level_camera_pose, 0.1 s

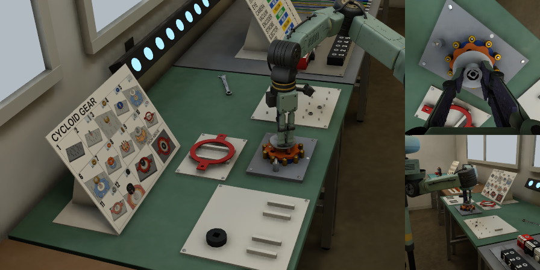R 180 837 1371, 0 100 0, 22 0 -98, 30. Base. Camera 912, -3 52 86, 100 6 0
R545709593500600500522500402030 B500500500

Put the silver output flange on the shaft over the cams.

R545712593500600500522500402023
